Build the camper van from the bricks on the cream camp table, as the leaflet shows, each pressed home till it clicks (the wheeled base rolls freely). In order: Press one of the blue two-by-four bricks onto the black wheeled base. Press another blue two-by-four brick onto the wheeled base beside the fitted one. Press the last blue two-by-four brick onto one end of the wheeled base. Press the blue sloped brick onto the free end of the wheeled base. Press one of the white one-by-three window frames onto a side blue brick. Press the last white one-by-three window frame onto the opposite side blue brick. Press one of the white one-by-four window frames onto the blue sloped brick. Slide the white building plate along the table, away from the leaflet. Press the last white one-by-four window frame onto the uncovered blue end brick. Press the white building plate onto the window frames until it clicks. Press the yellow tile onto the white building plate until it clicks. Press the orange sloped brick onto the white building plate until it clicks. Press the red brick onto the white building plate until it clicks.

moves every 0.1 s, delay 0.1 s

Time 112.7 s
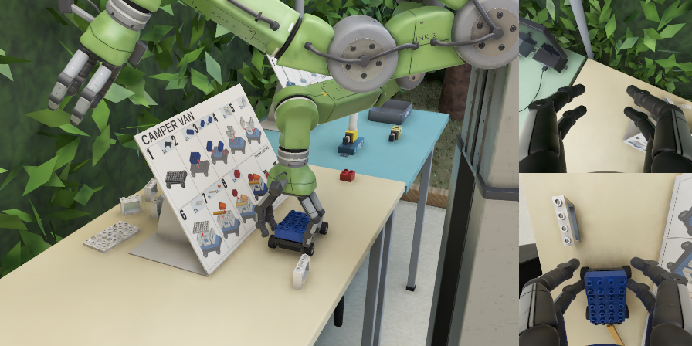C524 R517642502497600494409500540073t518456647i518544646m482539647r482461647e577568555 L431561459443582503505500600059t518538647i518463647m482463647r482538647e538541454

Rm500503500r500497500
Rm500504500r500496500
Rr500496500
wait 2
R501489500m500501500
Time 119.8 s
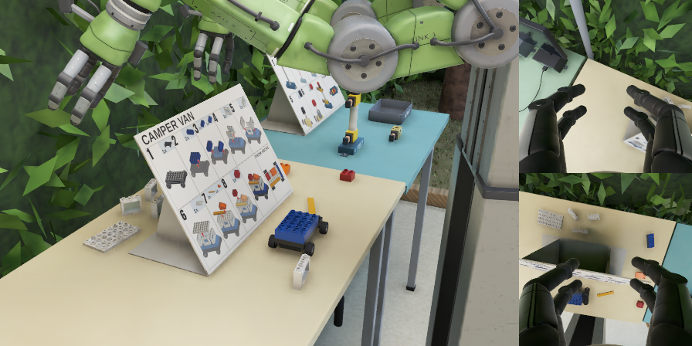C524 R473577575485599503528502596076t518454647i518546647m482546647r482454647e552547555 L431561459443582503505500600059t518538647i518463647m482463647r482538647e538541454

R485509540500519501500e482500513
R488515540501519501500
R493520538501519501500
R497524536501519501500
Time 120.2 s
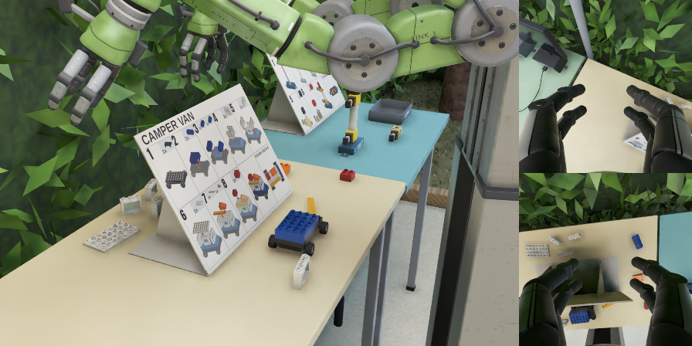C524 R467582592487599507554501584076t518454647i518546647m482546647r482454647e543547561 L431561460443582503505500600059t518538647i518463647m482463647r482538647e538541454

R500528534501519501500
R503531532501519501500
R506532529501518501500
R507534526501518501500
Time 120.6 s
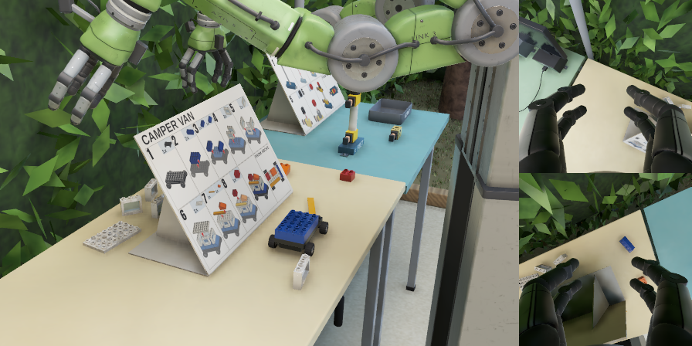C524 R467594607489599510576502565076t518454647i518546647m482546647r482454647e540552566 L431561460443582503505500600059t518538647i518463647m482463647r482538647e538541454

R509535524501519501500
R510535523501519500500
R511536521501519500500
R511537519502519501500
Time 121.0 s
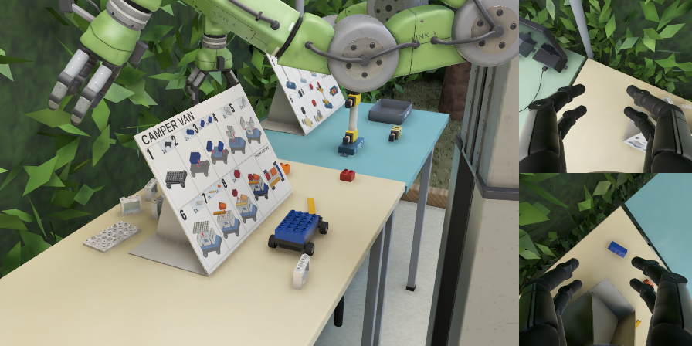C524 R471609619493599513591501541076t518454647i518546647m482546647r482454647e540558570 L432561460443582503505500600059t518538647i518463647m482463647r482538647e538541454

R511538518502519501500
R511538516501519500500
R510539513501518500500
R509538510502517500500
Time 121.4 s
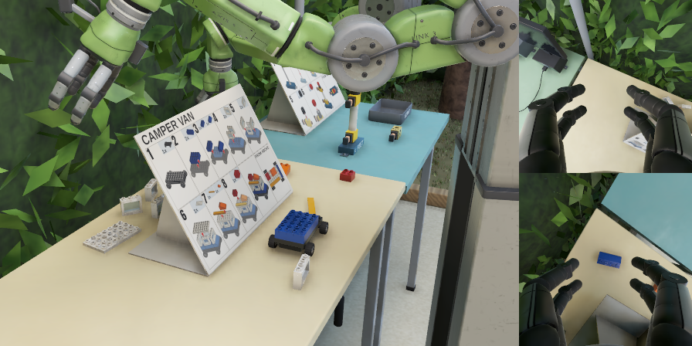C524 R476625627498599515599500513076t518454647i518546647m482546647r482454647e540562572 L432561460443582503505500600059t518538647i518463647m482463647r482538647e538541454

R507534506502515500500
R504528503501513501500
R503520500501508501500
R502513499501504501500
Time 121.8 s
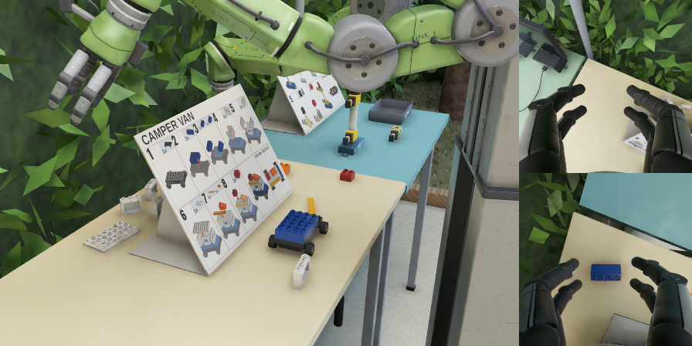C524 R478639630502599517600500492076t518454647i518546647m482546647r482454647e538564574 L431561460443582503505500600059t518538647i518463647m482463647r482538647e538541454

R501507499
hold
R501499499500500500500
hold
hold
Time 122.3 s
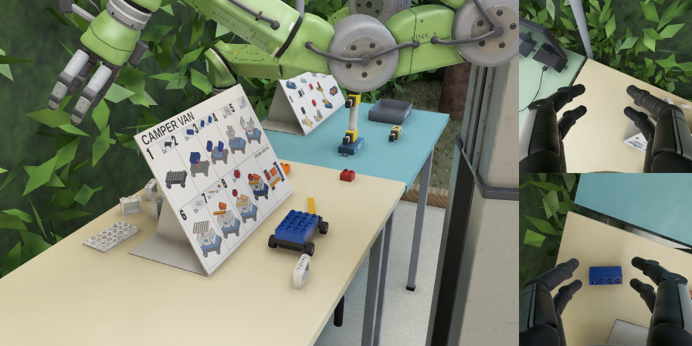C524 R478642630502599517599500489076t518454647i518546647m482546647r482454647e538564574 L431561460443582503505500600059t518538647i518463647m482463647r482538647e538541454

hold
hold
hold
R500498499
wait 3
R501504499
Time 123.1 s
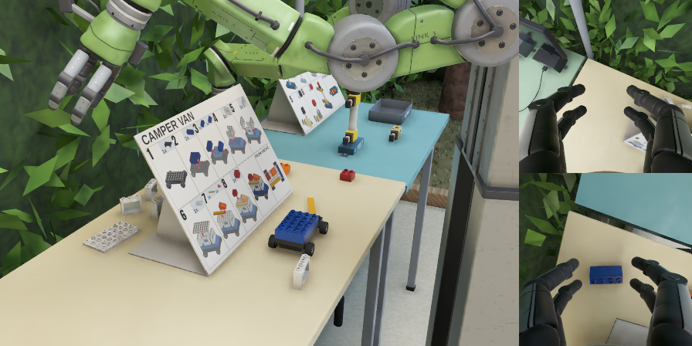C524 R478642630502599517599500489076t518454647i518546647m482546647r482454647e538564574 L431561460443582503505500600059t518538647i518463647m482463647r482538647e538541454

R502510499
R502515499500501500500
R501516499
R501513499
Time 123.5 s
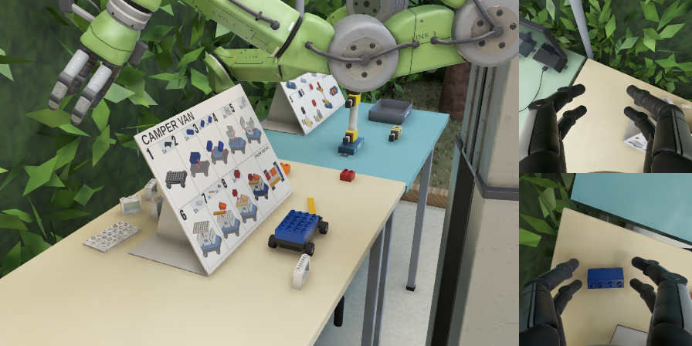C524 R478647630502599517599500488076t518454647i518546647m482546647r482454647e537564575 L432561460443582503505500600059t518538647i518463647m482463647r482538647e538541454

R501508499
R501504499
hold
hold
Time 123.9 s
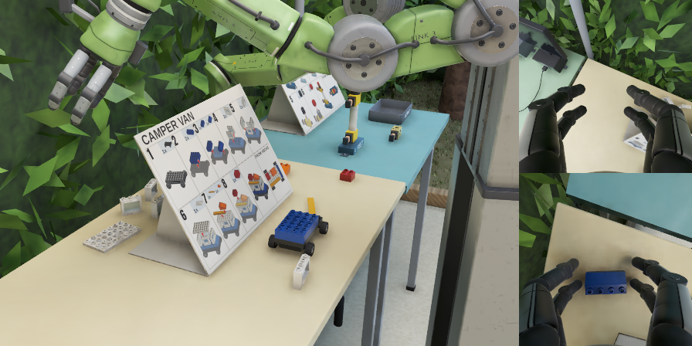C524 R478651629502599517599500489076t518454647i518546647m482546647r482454647e536564576 L431561460443582503505500600059t518538647i518463647m482463647r482538647e538541454

Rt500502500i500498500m500497500r500502500
Rt500504500i500496500m500495500r500505500
R501499500
Rt500504500i500496500m500495500r500505500
Rt500504500i500495500m500495500r500505500
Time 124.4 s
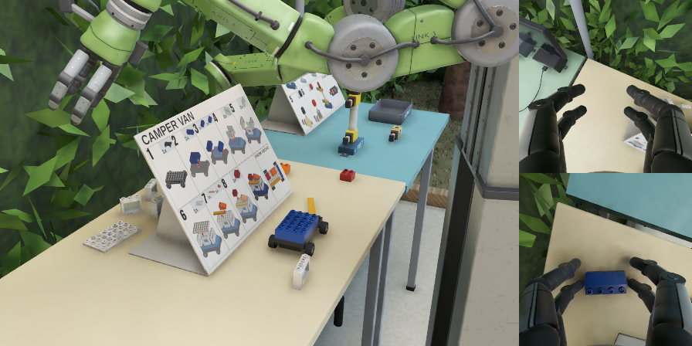C524 R478650630502599517599500489069t518458647i518543647m482542647r482458647e536565576 L431561460443582503505500600059t518538647i518463647m482463647r482538647e538541454

Rt500504500i500495500
Rt500502499m500497499r500503499
Rt500505499i500493499m500492499r500508499
Rt500508499i500488498m500486498r500514498
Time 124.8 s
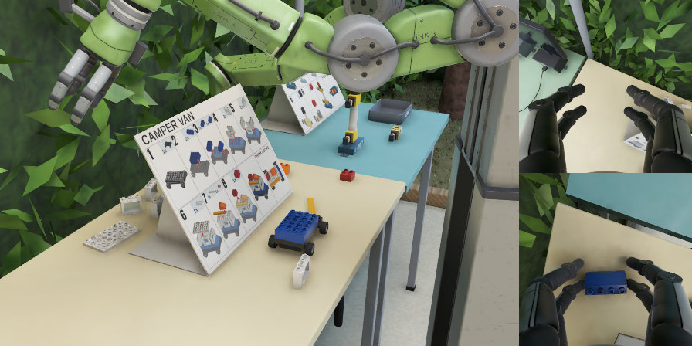C524 R478650630502599517599500489059t518462647i518538647m482539646r482461646e536565576 L431561460443582503505500600059t518538647i518463647m482463647r482538647e538541454

Rt500500501i500501500m500499500r500501500
Rt500497500m500499500r500501500
Rt500496500
hold
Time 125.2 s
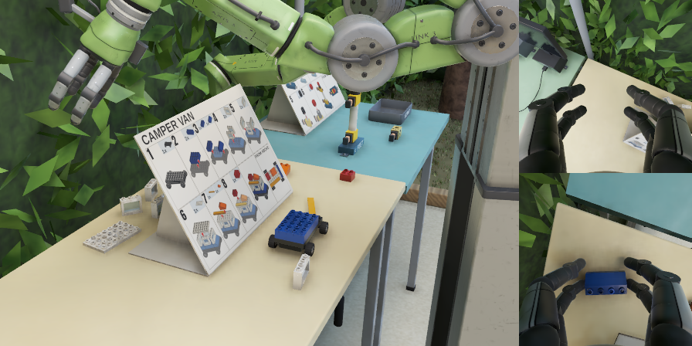C524 R478650630502599517599500489056t518464647i518536647m482539646r482461647e536565576 L431561460443582503505500600059t518538647i518463647m482463647r482538647e538541454

R501498499m500497500r500503500
R501494499
R501489499
R500481500m500496500
R501474500r500504500
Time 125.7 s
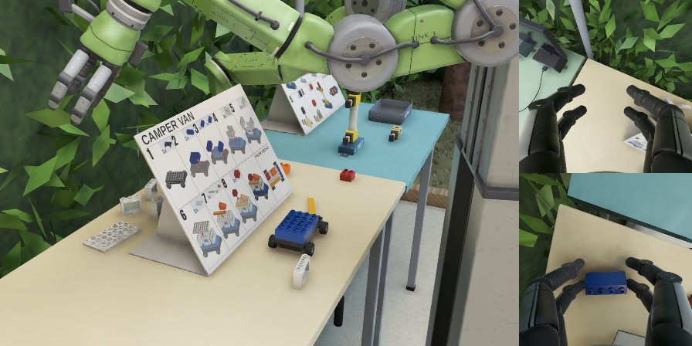C524 R478648629502599517599500489058t518463646i518537647m482539647r482462647e537565575 L431561460443582503505500600059t518538647i518463647m482463647r482538647e538541454

R501464500
R501458499m500496500
R500460500r500505500
R500468500m500495500
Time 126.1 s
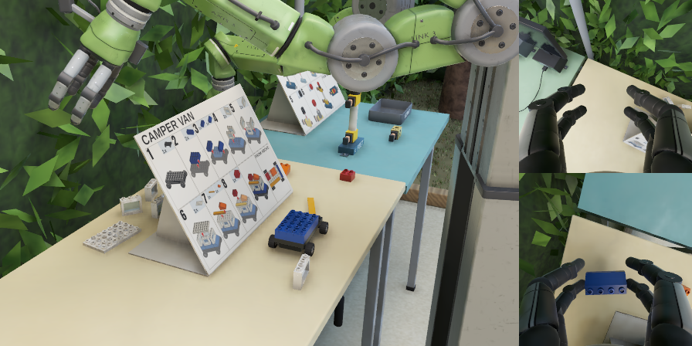C524 R478634630501598517599501489058t518463646i518537647m482538647r482462647e540564573 L431561460443582503505500600059t518538647i518463647m482463647r482538647e538541454

R501478500
R500486500
R500493500r500505499
Rm500494499
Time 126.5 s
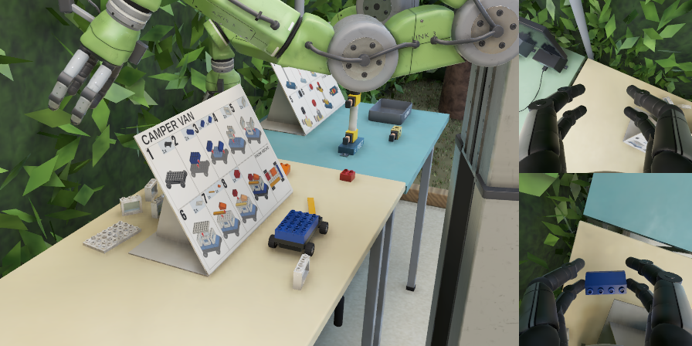C524 R478624630502599517599500489058t518463646i518537647m482538647r482462647e540562573 L431561460443582503505500600059t518538647i518463647m482463647r482538647e538541454

R501499499r500506499
hold
hold
Rm500494499 B499501499
Rr500507499 B499502498
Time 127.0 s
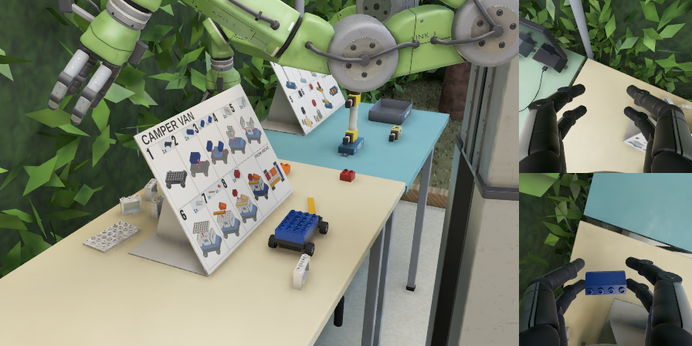C524 R478623630502599517599500489058t518463646i518537647m482538647r482462647e539561574 L431561460443582503505500600059t518538647i518463647m482463647r482538647e538541454

B498503496
Rm500493499 B497505495
B496506493
B496507492
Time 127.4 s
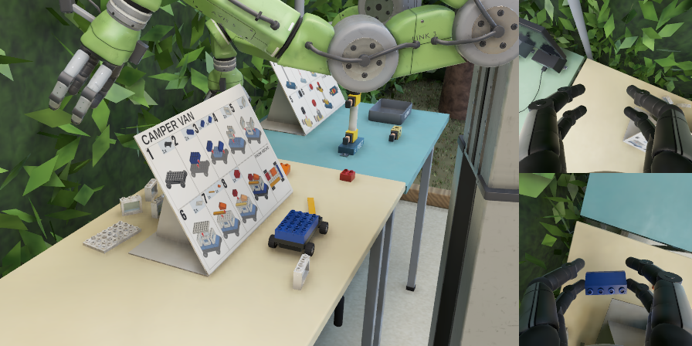C524 R480623629502599517599500487058t518463646i518537647m482538647r482462647e541561573 L432561460443582504506500600059t518538647i518463647m482463647r482538647e538541453

Rr500507499 B496508491
B495508490
Rr500508499 B495508490
Rm500492499 B495509490
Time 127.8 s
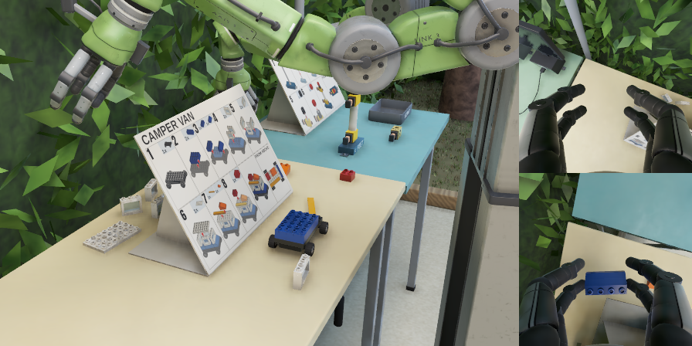C524 R486623628503599517599500484058t518463646i518537647m482538647r482462647e544561570 L432561461443582505509500600059t518538647i518463647m482463647r482538647e538541451

B495509490
B495508490
B495507491
B495507492
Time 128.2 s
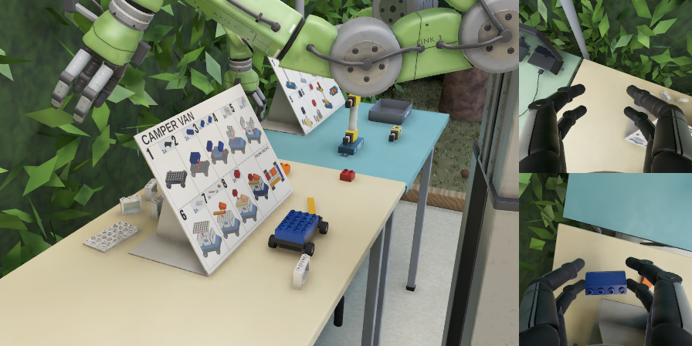C524 R491623627503599517598500481058t518463646i518537647m482538647r482462647e548561567 L433561461443582507512500599059t518538647i518463647m482463647r482538647e538541448

B496506493
Rm500491499r500509499 B497505494
B498504496
B499502498
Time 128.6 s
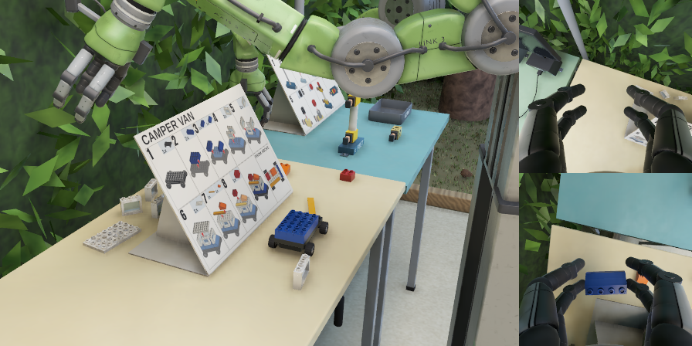C524 R495623626504599517598500479058t518463646i518537647m482538647r482462647e551561565 L433561461443582508514500599059t518538647i518463647m482463647r482538647e539541446

hold
B500501499
B499502497
Rm500490499 B498503495
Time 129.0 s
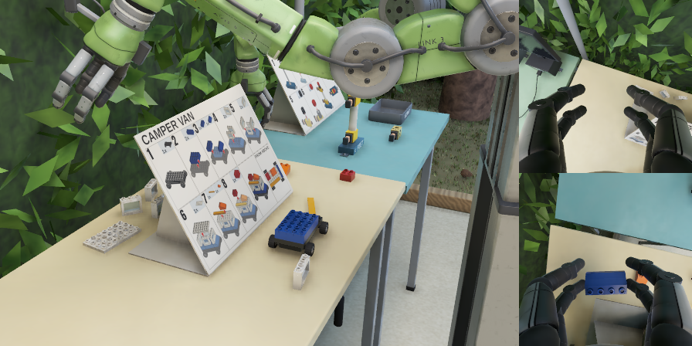C524 R496623626504599517598500479058t518463646i518537647m482538647r482462647e551561565 L433561462443582508515500599059t518538647i518463647m482463647r482538647e539541446

B497505494
Rr500510499 B496506494
B495507492
B495508491
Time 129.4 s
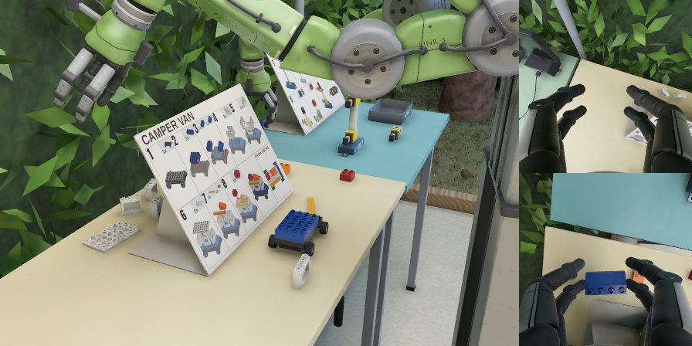C524 R499623626504599517597500477058t518463646i518537647m482538647r482462647e553561563 L434561462443582509516500599059t518538647i518463647m482463647r482538647e539541444

B495509490
B495509490
Rm500490499 B495508490
B495508490
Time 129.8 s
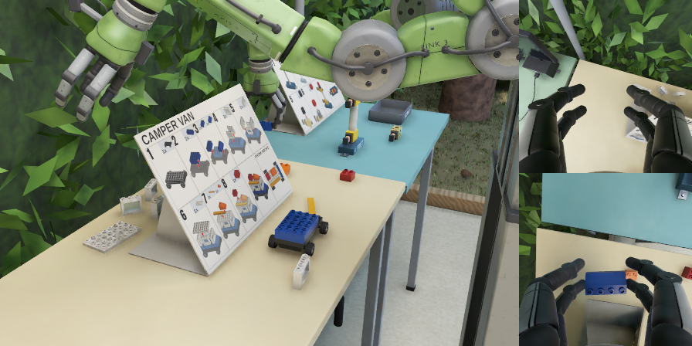C524 R505623624504599516597500474058t518463646i518537647m482538647r482462647e557561560 L434561462444582511519500598059t518538647i518463647m482463647r482538647e539541442

Rr500511499 B495508490
B496508491
Rm500489499 B496507492
B496506493
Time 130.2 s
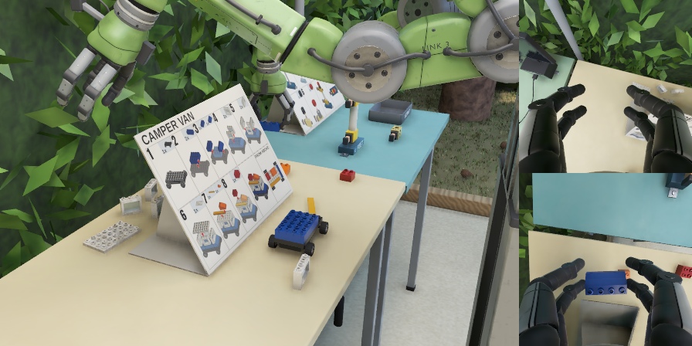C524 R510623623505599516596500472058t518463646i518537647m482538647r482463647e560561557 L435561463444582513522500598059t518538647i518463647m482463647r482538647e539541439

B497505495
B498503496
B499502498
hold
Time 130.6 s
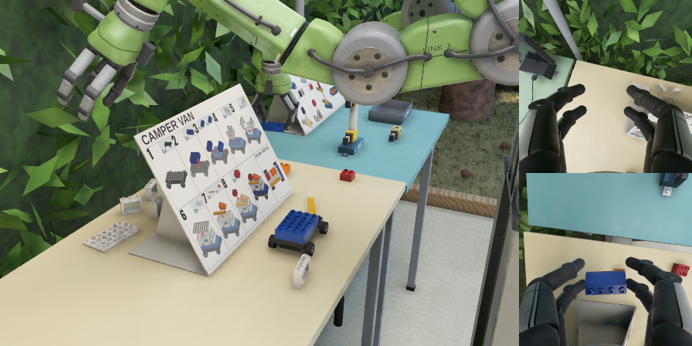C524 R513623621505599516595500470058t518463646i518537647m482538647r482462647e562561555 L435561463444582514524500597059t518538647i518463647m482463647r482538647e539541438

B500501499
B499502497
B498504495
Rm500488498r500511498 B497505494
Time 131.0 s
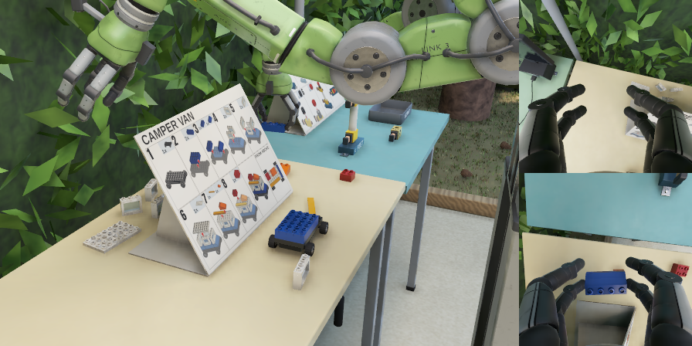C524 R513623622505599516595500470058t518463646i518537647m482538647r482462647e563561555 L435561464444582514524500597059t518538647i518463647m482463647r482538647e538541437

B496506493
Rr500512498 B495507492
B495508491
B495508490
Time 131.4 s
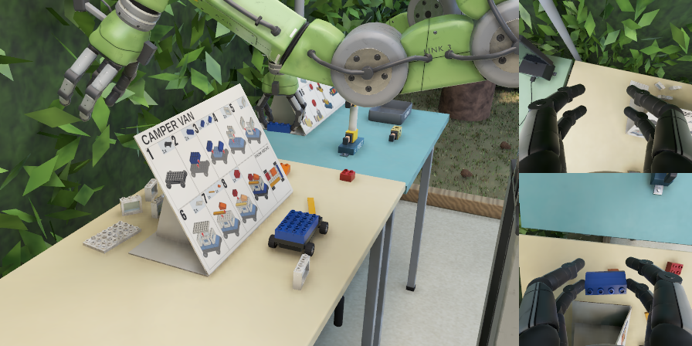C524 R518623620506599516595500467058t518463646i518537647m482537647r482462647e565561552 L436561464445582515526500596059t518538647i518463647m482463647r482538647e539541435

B495508490
B495509490
B495509490
B495508490
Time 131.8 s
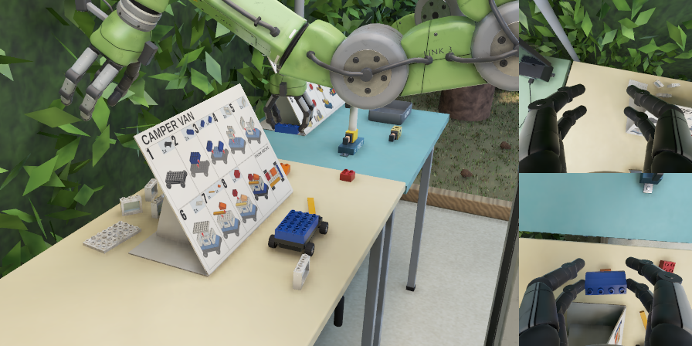C524 R523623618506599516594500465058t518463646i518537647m482537647r482462647e568561549 L436561464445582517529500596059t518538647i518463647m482463647r482538647e538541433

Rm500488498 B496507491
B496507492
B496506494
Rr500513498 B497504495
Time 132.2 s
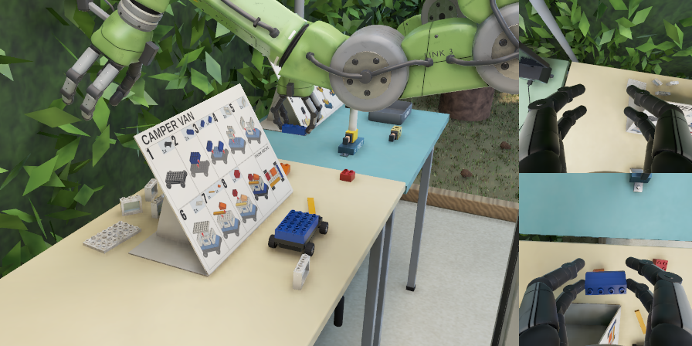C524 R528623616506599516593500462058t518463646i518537647m482537647r482462647e571561546 L437561465446582518532500595059t518538647i518463647m482463647r482538647e538541431

B499503496
Rm500487498
B499501499
B498502497
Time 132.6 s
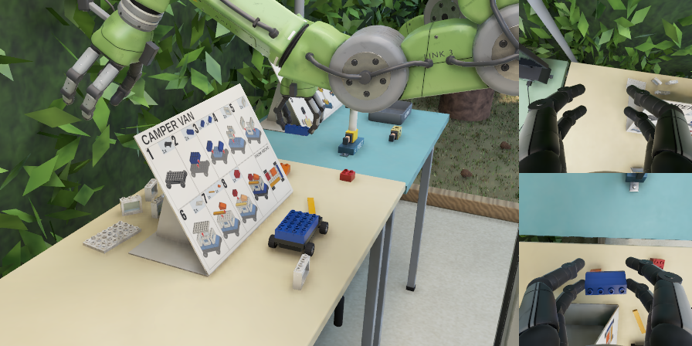C524 R529623615507599516592500461058t518463646i518537647m482537647r482462647e572561544 L437561465446582519533500594059t518538647i518463647m482463647r482538647e538541430

B497505494
B496506493
B496506494
B498504496
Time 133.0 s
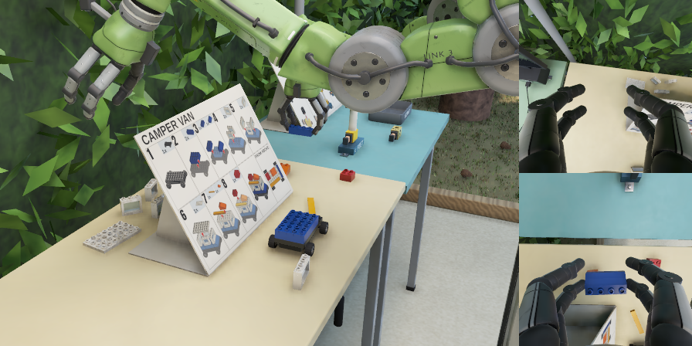C524 R532623614507599516592500460058t518463646i518537647m482537647r482462647e574561543 L438561466446582520534500594059t518538647i518463647m482463647r482538647e538541428

hold
hold
hold
Rr500514498
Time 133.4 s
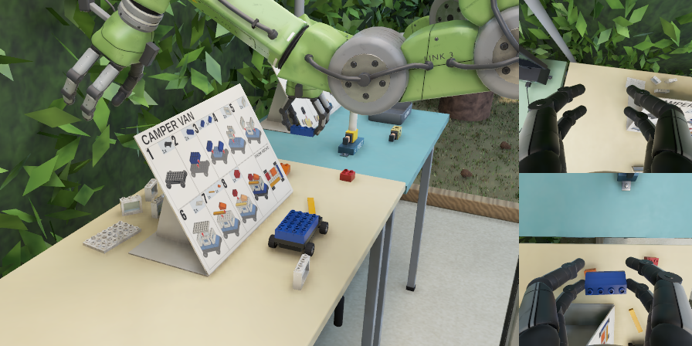C524 R533623613507599516591500459058t518463646i518537647m482537647r482462647e575561542 L437561465446582520535500594059t518538647i518463647m482463647r482538647e537541428

hold
hold
hold
hold
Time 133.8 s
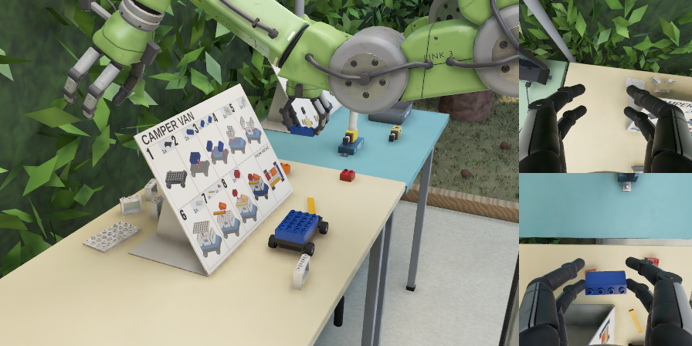C524 R533623614507599516591500459058t518463646i518537647m482537647r482463647e575561542 L438561465446582520535500594059t518538647i518463647m482463647r482538647e537541428

hold
hold
R501499494
R501498486
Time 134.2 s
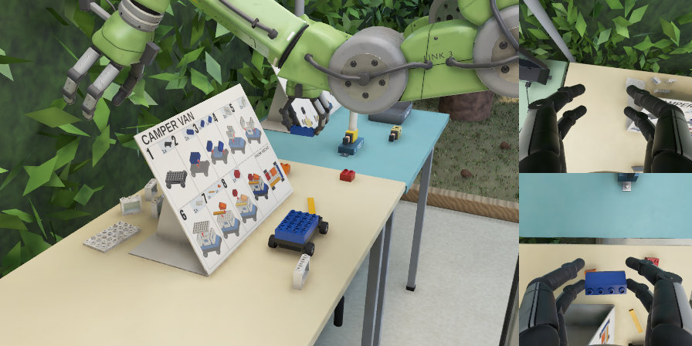C524 R533623613507599516591500459058t518463646i518537647m482537647r482463647e575561542 L438561465446582520535500594059t518538647i518463647m482463647r482538647e537541428

R500497473m500486498
R499496463
R499496454
R499496449r500515498
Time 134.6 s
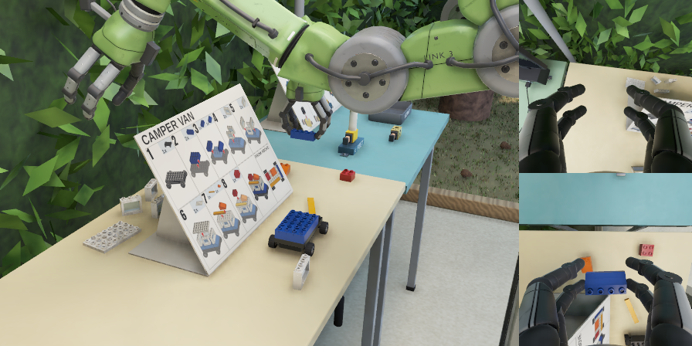C524 R532622601507598516591500459058t518463646i518537647m482537647r482463647e578564534 L438561465446582520535500594059t518538647i518463647m482463647r482538647e537541428

R499497447
R499497447
R498496447
R498497448
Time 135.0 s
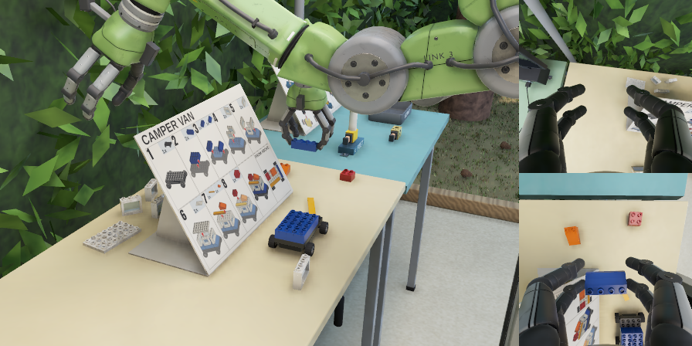C524 R531620578507598517591501459058t518463646i518537647m482537647r482463647e586567521 L438561465446582520535500594059t518538647i518463647m482463647r482538647e537541428

R499499447
R499500447
R499503447
R499507448499499500500
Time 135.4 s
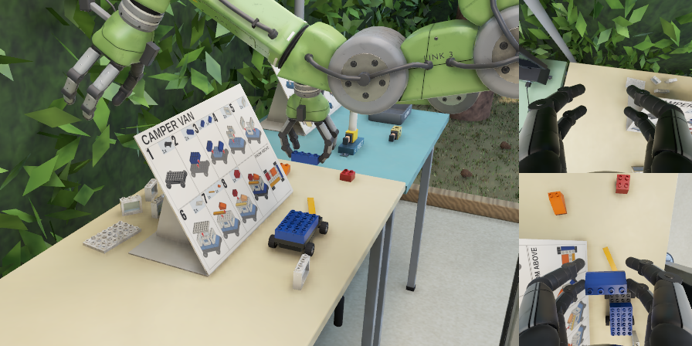C524 R530620555507598517591501459058t518463646i518537647m482537647r482463647e594568512 L438561465446582520535500594059t518538647i518463647m482463647r482538647e537541428

R499514450m500486497
R499520456
R499525468
R499526481
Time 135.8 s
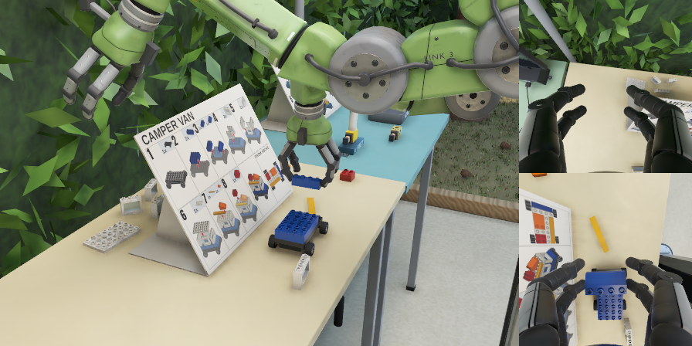C524 R530627535507598517592500460058t518463646i518537647m482537646r482463647e600569510 L438561465446582520535500594059t518538647i518463647m482463647r482538647e537541428

R500522490r500515497
R501514496
R501506499
Rm500485498
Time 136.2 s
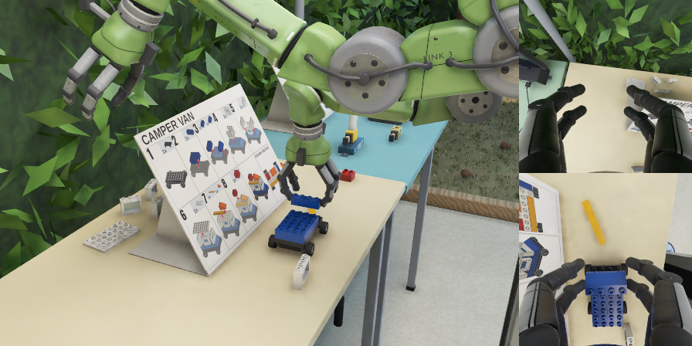C524 R529635532507598516592500460058t518463646i518537647m482538646r482463646e601571510 L437561465446582520535500594059t518538647i518463647m482463647r482538647e537541428

hold
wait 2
R501500501
Rr500515498
Rm500484498
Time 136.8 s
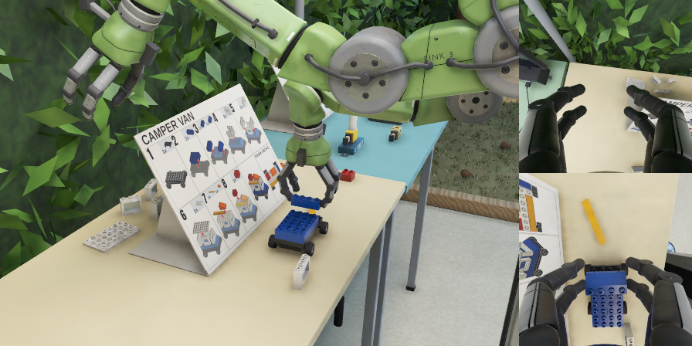C524 R529635532507599516592500460058t518463646i518537647m482538646r482463646e601571510 L438561465446582520535500594059t518538647i518463647m482463647r482538647e537541428

hold
hold
R501504501
R502509501500501500500
R502510500
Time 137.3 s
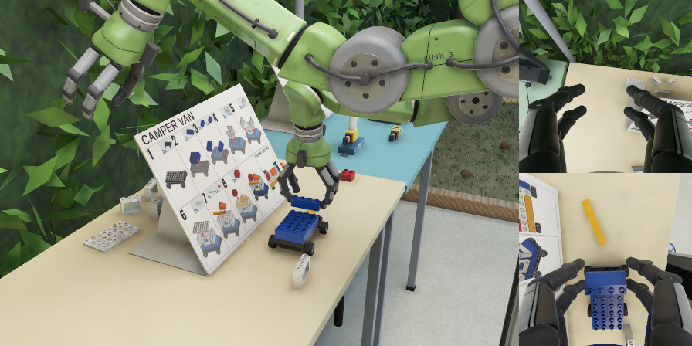C524 R529636532507598516592500460058t518463646i518537647m482537646r482463647e601572510 L438561465446582520535500594059t518538647i518463647m482463647r482538647e537541428

R501509499
R501508498
R500506498m500484498
R500505499
